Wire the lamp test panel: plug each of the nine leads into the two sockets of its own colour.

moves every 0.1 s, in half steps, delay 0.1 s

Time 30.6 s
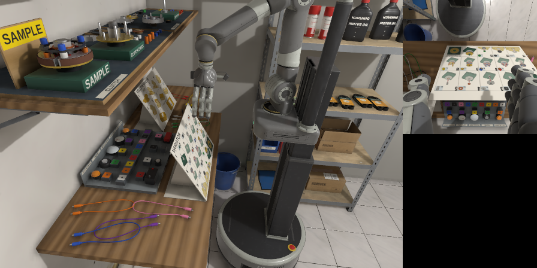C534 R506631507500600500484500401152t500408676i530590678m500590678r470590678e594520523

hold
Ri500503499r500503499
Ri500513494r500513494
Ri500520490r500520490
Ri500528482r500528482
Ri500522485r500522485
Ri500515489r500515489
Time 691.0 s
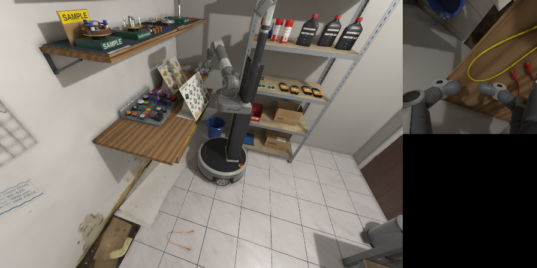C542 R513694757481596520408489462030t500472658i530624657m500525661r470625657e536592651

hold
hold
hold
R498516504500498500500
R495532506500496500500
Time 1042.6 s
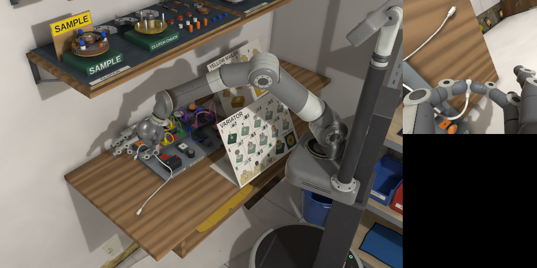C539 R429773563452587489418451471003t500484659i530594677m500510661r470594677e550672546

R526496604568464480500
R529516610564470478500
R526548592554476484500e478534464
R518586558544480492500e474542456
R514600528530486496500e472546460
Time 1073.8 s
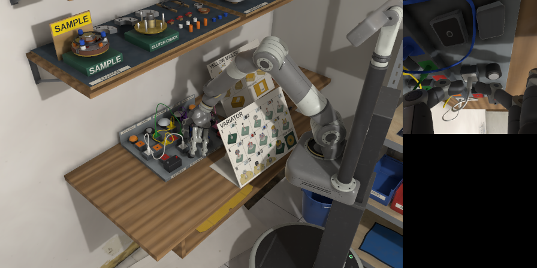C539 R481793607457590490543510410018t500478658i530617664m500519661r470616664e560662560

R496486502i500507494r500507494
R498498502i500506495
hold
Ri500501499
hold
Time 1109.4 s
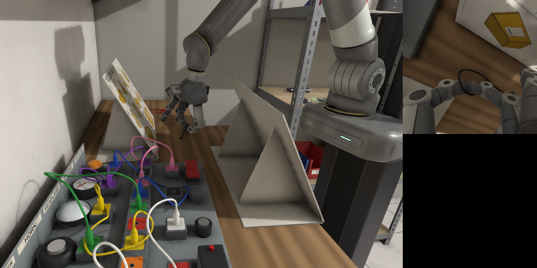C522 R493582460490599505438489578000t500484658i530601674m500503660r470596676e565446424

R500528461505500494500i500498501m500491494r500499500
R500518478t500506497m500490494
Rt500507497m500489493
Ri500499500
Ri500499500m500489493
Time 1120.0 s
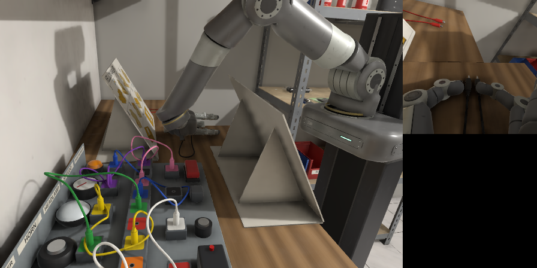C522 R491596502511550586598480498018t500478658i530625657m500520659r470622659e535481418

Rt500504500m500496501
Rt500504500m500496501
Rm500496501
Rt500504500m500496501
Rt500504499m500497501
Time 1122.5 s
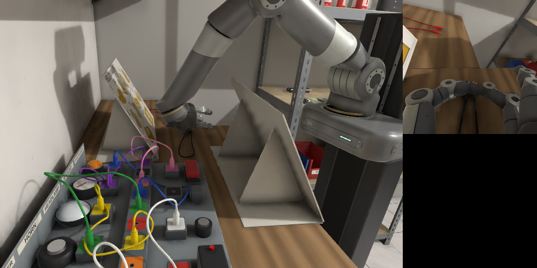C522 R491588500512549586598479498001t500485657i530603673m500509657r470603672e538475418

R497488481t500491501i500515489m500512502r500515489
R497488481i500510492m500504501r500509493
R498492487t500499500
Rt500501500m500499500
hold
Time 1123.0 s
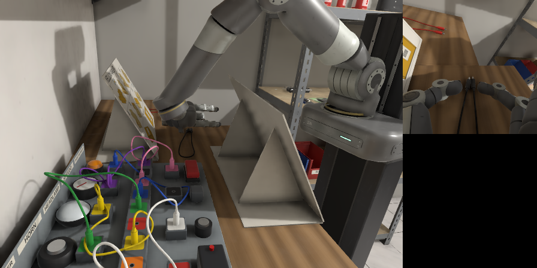C522 R490585495512549586598479498026t500474657i530623658m500524660r470625657e540474416

hold
R501518502497508499500m500499500
R503536501496518501500
R503544501496520501500t500501500m500499500
R503540501496516501500m500499500
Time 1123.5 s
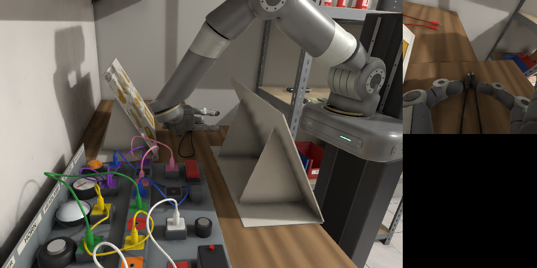C522 R491591496520551584597479490024t500475657i530624657m500523660r470625657e537477418

R504528499497510499500
R503516501
R502506499
Rt500500501
hold
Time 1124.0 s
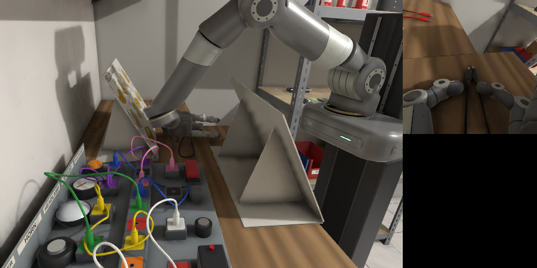C522 R492596496525552582597480484022t500476657i530624657m500522660r470625657e533482420

hold
Rt500505500m500495500
Rt500505500
Rm500495500
R503504501t500504500m500495500
Rt500503500m500495500
Rt500503500m500495500
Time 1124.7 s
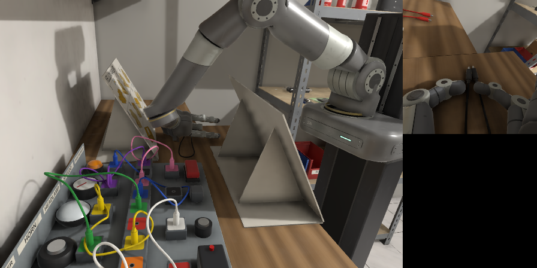C522 R491596496525552582597480484012t500481658i530624657m500516660r470625657e533482420

Rt500504500m500495500
Rt500504500m500495500
Rt500505500m500495500
Rt500505500m500496500
Rt500505500
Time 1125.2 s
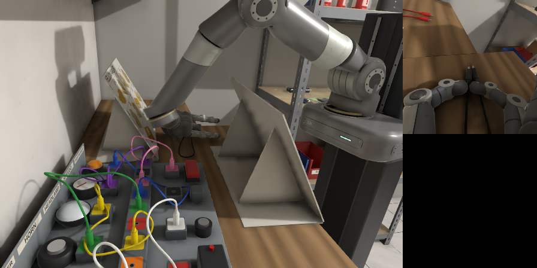C522 R492596496525552582597479484000t500485658i530624657m500508660r470625657e533482420

Rt500505500
R501500504t500501499m500498499
R501496512t500502498i500496504m500496498r500497503
R500496522t500502498i500493506m500494497r500495504
R500496532t500504497i500493506m500492496r500492507
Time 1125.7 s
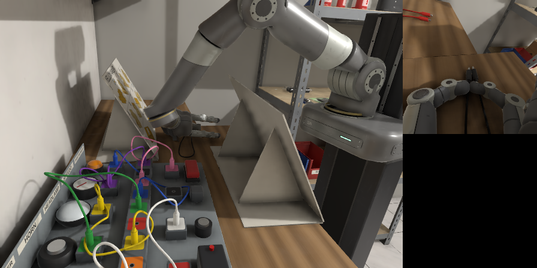C522 R492596497525552582596479484000t500488658i530624658m500508661r470625657e533482421

R499498537i500492506m500492496r500492506
R499500537i500492506m500493496r500492506
R498500533i500492506r500492506
R500500524i500492505r500492505
R500500514i500492505r500492505
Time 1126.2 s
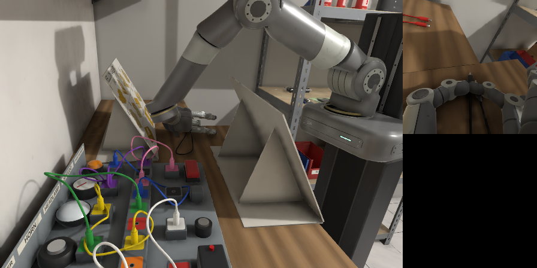C522 R491595506525552582596478484000t500488658i530612667m500506660r470613666e531483425

Ri500493504r500493505
Ri500492504r500492504
Rt500501499i500494503m500497499r500495503
Ri500498500m500498499r500503497
Rt500501499i500505497r500503497
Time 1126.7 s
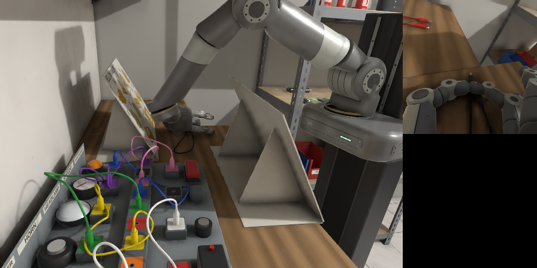C522 R491595508525552582596479484000t500488658i530601674m500506660r470602673e531483426

Rt500501499i500507496r500505497
Ri500507496r500504498
Ri500505497m500498498r500504498
Rt500501499i500504498r500503498
Rt500497499i500507496m500503499r500506496
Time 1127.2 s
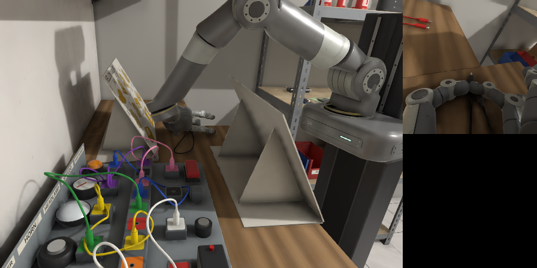C522 R491595508525552582596479484000t500487658i530607669m500507660r470608669e531483426

Rt500491500i500512492m500511500r500512491
Rt500488501i500514489m500515501r500514489
Rt500490501m500513501r500511491
Rt500495500
Ri500504496
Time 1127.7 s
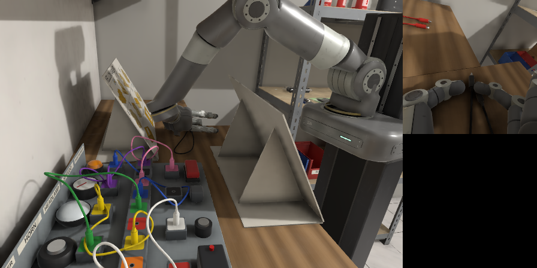C522 R491595508525552582596479484019t500477658i530621660m500520660r470622659e531483426

Ri500505496
Rm500499500
hold
Ri500501499
hold
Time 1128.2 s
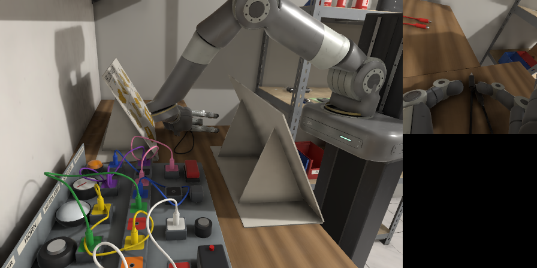C522 R491595508525552582596479484023t500476657i530625657m500522660r470624657e531483426

Rt500501501
R500496500501500502500
R499488496505498504500
R499480491508498504500
R497482488507500503500
R496486491503500501500
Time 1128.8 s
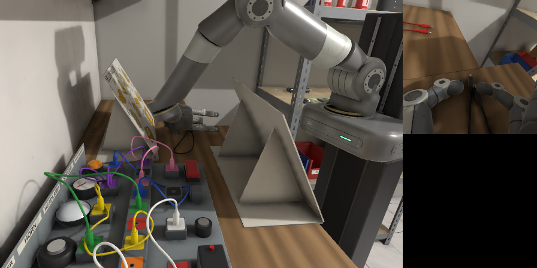C522 R491592506523549584597482484021t500477658i530625657m500521660r470624657e533482423

hold
hold
hold
R501502502498500501500
R505510511489500502500
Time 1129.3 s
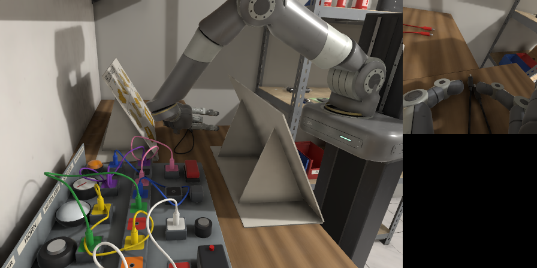C522 R491591506523550584597482484021t500477658i530625657m500521660r470624657e533481423

R512518521482500502500
R515522529478500503500
R514522527478500503500
R511514519
R507510510496500501500
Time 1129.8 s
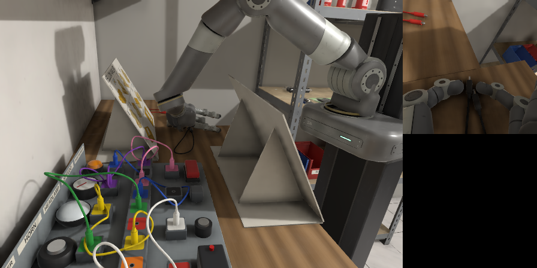C522 R493596512522562575597482487021t500477658i530625657m500521660r470624657e534476432

R505510504t500499500
hold
Rt500499500
hold
Rt500504501m500496500
Rt500505501m500495500
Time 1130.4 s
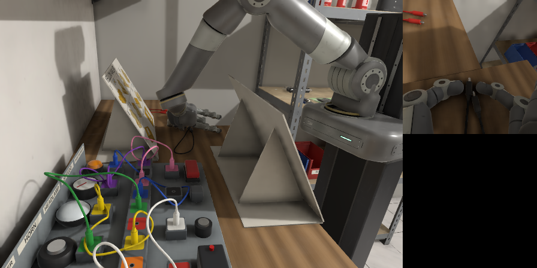C522 R494597512520564574598484488021t500477657i530625657m500521660r470624657e534475434

Rm500495500
Rt500504500m500495500
Rt500504500m500495500
Rt500504500m500495500
Rt500504500m500495500
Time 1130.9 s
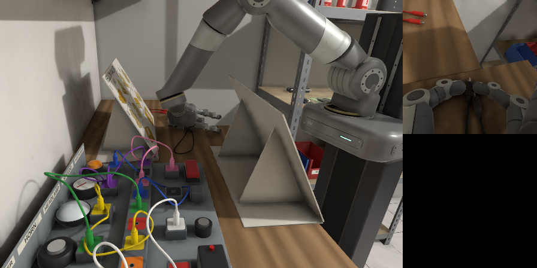C522 R493597512520564574598484487009t500481658i530625657m500514660r470624657e534475434

Rt500504500m500495500
Rt500505500m500495500
Rt500500499m500499500
Rt500502498i500498502m500495496r500498502
Rt500505497i500493506m500491494r500493506
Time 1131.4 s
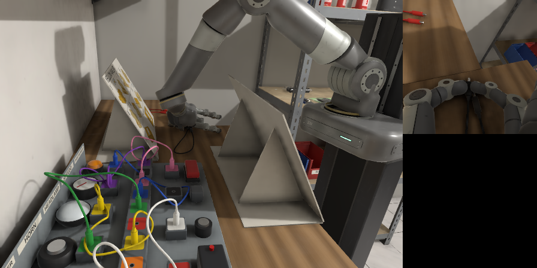C522 R494597512521564574598483487004t500483659i530625657m500511661r470624657e534475434

R503506501t500507496m500488492
Ri500492506m500488493r500492506
Rt500508496i500492506r500492506
Ri500492506r500492506
Ri500492505r500492505
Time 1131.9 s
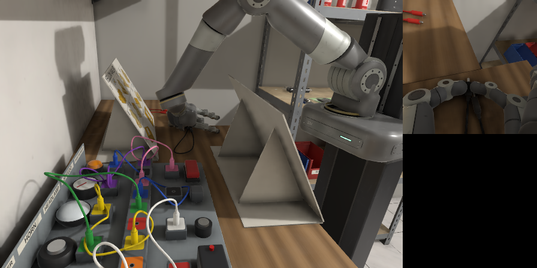C522 R494597512521564574598483487004t500483658i530616664m500510660r470616664e534475434

R503506501i500492505r500492505
R502504503i500492505r500492505
R500504507502498499500i500492505r500492505
R493502512502494499500i500492505r500492505
R486500515502490499500
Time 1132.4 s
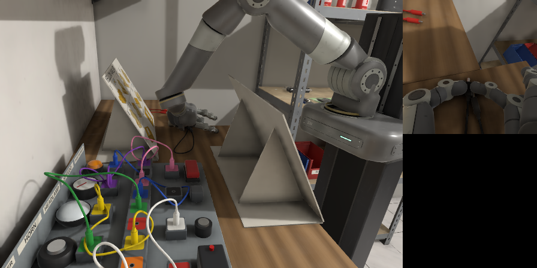C522 R494596513521564574598482488004t500483658i530604672m500511661r470611667e534475434

R480502513501488502500i500496502m500487492r500492505
R480506513501490502500r500492505
R485506510501492502500
R490508507
Ri500499500r500492505
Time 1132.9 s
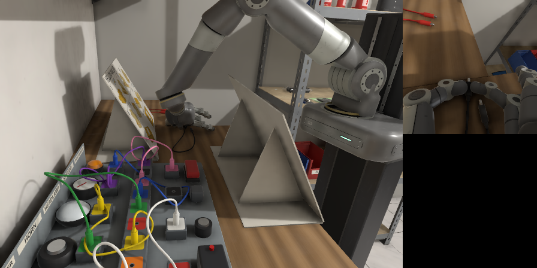C522 R490596516516563576598481496004t500483658i530598675m500511661r470608669e533475435

R496508501501498502500
hold
Ri500498501
Rt500505497m500490494r500494503
Rt500502499i500499500m500496498r500498501
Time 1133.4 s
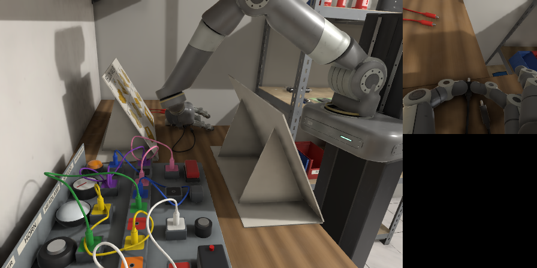C522 R489596516515564576598481497004t500484658i530595676m500511661r470608670e533475435

Rt500499500i500501499m500501500r500501500
Rt500497500m500502500r500500501
Rt500495500m500503500r500499501
R500508500t500493501i500501500m500504500
Rt500488501i500512494m500510499r500505496
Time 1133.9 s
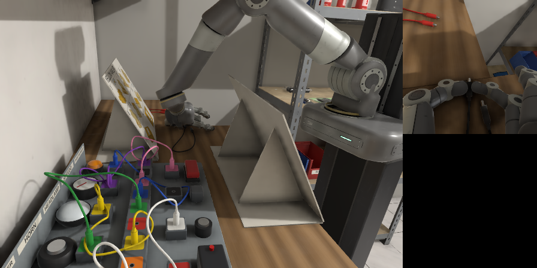C522 R489596516515564576598481497008t500483657i530596675m500514661r470610669e533475435

Rt500488502i500517490m500508499r500508494
Rt500488502i500516490r500514488
Rt500490502i500516489r500514488
Ri500512492r500511490
Rt500492503i500509493r500509492
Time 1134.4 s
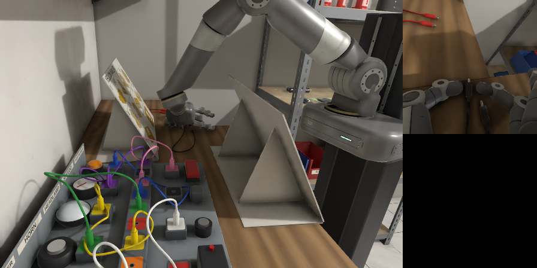C522 R489596517514564576598483497024t500474656i530619661m500522660r470620661e534475435

Ri500505496r500505495
Rt500494504r500505495
Ri500505496r500503497
R495508496505498497500t500495504i500502498r500505496
R493500483520496494500t500496504
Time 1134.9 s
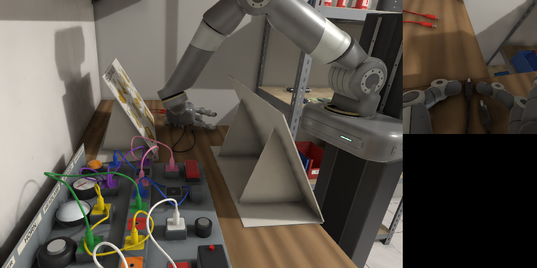C522 R489596516513563577599483497026t500473657i530624658m500522660r470622659e534475434

R491490465535494491500i500502498r500503497
R488484457527494494500t500498502r500500499
R489482462t500501500r500499501
R497488481t500506498
R498498494502500499500
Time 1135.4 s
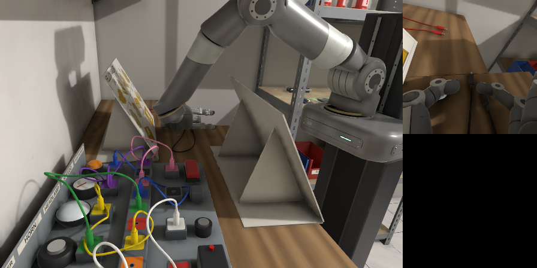C522 R487593508512549586598481498028t500471660i530623659m500522660r470625656e533481421

R499502498t500506498
hold
R501502502t500502499
R506506508
R510512518499498503500
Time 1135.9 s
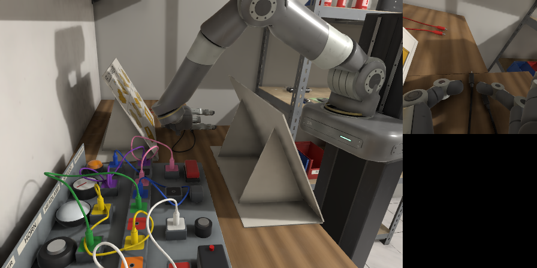C522 R487593509512549587598480498022t500476658i530623659m500522660r470625657e533482421

R511514524
R510514522
R510512518500498500500
R508508512
R506508508
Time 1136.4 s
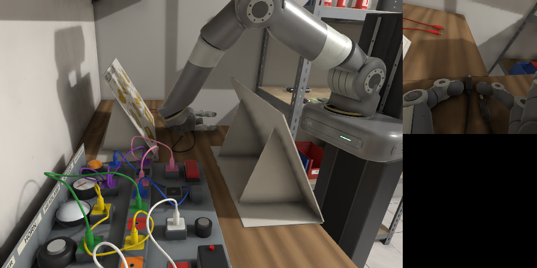C522 R489596513509549587598482499022t500476658i530623659m500522660r470625657e532482422

hold
hold
Rt500499501
Rt500503501i500502498m500496500
Rt500504500m500495500
Rt500505500m500495500
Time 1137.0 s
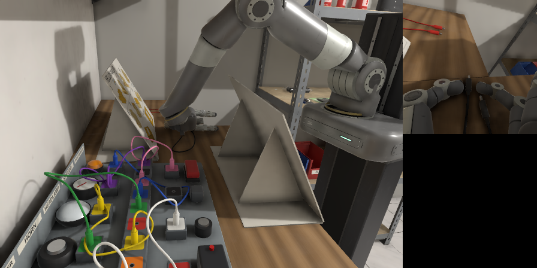C522 R489596514509549587599483500018t500478658i530623659m500519660r470625657e532482423

Ri500502498m500495500
Rt500504500m500495500
Rm500495500
Rt500504500m500495500
Rt500504500m500495500
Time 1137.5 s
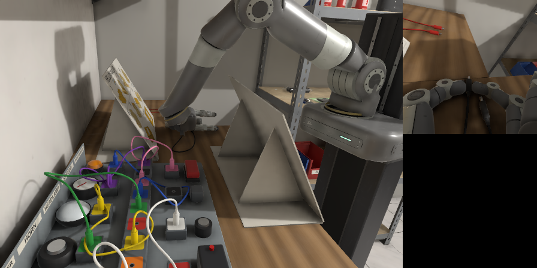C522 R490596514509549587599483499008t500481658i530622660m500513660r470625657e532482423

Rt500505500m500495500
Rt500505500m500496500
Rt500503498i500502498m500495497r500499501
Rt500508495i500499501m500486491r500496504
Rt500512491i500496504m500478484r500493506
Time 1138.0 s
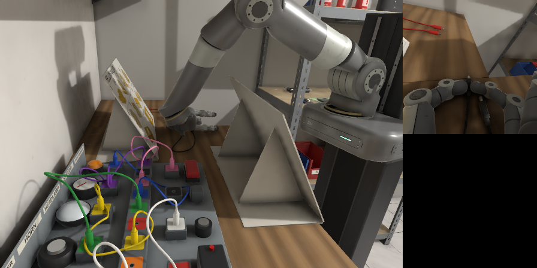C522 R490596514509549587599483499004t500483659i530621660m500511661r470624657e532482423

R502506499t500514490i500492506m500477483r500491507
Rt500516490i500491507m500475483r500490508
R502500499i500492506r500492506
R502494499i500492505
R500488500i500495503r500495503
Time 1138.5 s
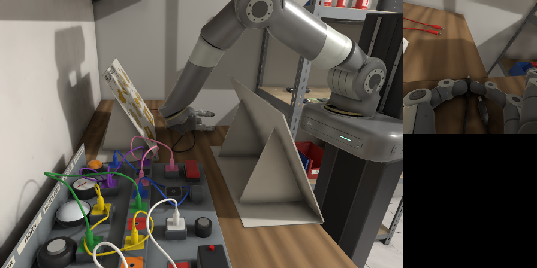C522 R490596514510549586598481499004t500483659i530611668m500510661r470613667e532482423

R499480498i500496502
R499474498t500513492i500493504m500480486r500496502
R499472498t500509495i500492505m500485491r500493504
R500482500t500508495i500493504m500487492r500492505
Rr500493504
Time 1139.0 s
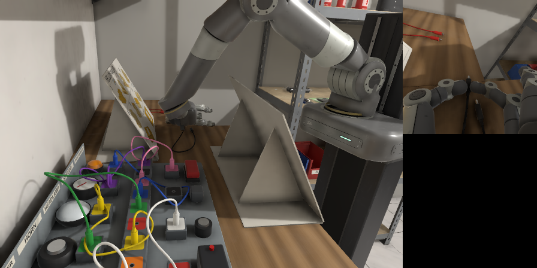C522 R490590514510549587598482499004t500483659i530601674m500510661r470605672e535478423

Ri500499500
hold
R499496498499502503500t500509495i500499500m500486491
R496472491498506511500t500510494i500498501m500484490r500499500
R492446484496510522500i500497501
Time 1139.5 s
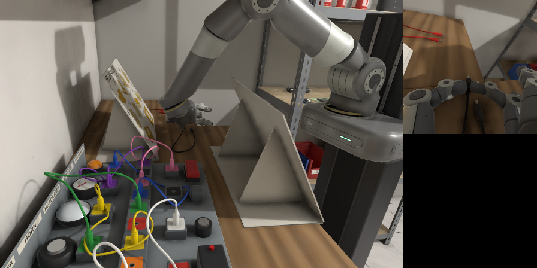C522 R489587513510550586599485497004t500483659i530598675m500510661r470599675e536475423

R488432479494512531500r500499500
R483432478492510534500t500511493m500483488r500498501
R482442481491510537500i500499500r500497501
R483450482491510537500t500513492m500480486
R475460485490504536500t500515491m500477484
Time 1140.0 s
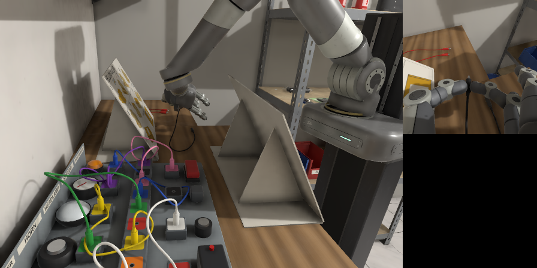C522 R485570507500558581598518487004t500483659i530595676m500510661r470595676e548459424

R463466484490496536500t500517490m500475482
R457472479490492536500t500518488m500472479
R452476472489488537500t500520486m500470476
R453480467485488535500
R460484462481490532500
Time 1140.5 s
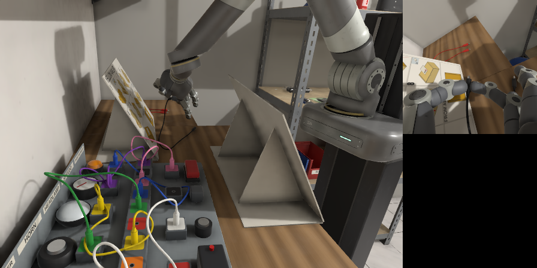C522 R474563501476563574588546490003t500483659i530595676m500510661r470595676e556452424

R469488461477494530500
R476488458475496527500
R485490452471494525500
R487490446467490522500
R490492439467488520500
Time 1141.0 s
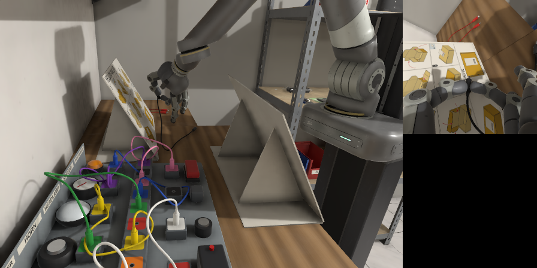C522 R466560487452570553573565479003t500483659i530595676m500510661r470595676e567444427

R492492435467488515500
R497492427466486514500
R500490425465486512500
R504492420463484510500
R506494423465486509500
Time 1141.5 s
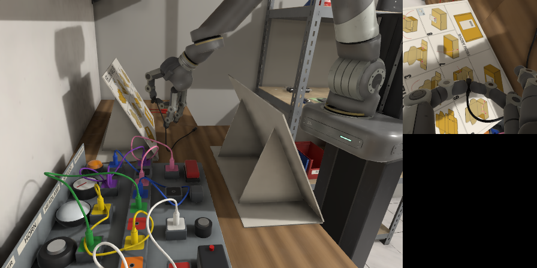C522 R465558468439575525568566467003t500483659i530595676m500510661r470595676e575438432

R509496436470488506500
R508494448475490502500e520486559
R508494456477492501500
R508496448474494501500
R511498434467494498500
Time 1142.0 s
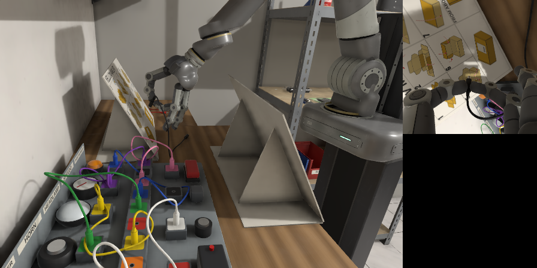C522 R467556449435576497569557455003t500483659i530595676m500510661r470595676e582434443

R509496428462496497500t500519487i500499501m500472479r500499500
R507496428461496493500t500521486m500469477
R502498421465494488500
R500500418470492484500r500501500
R497504417473488482500
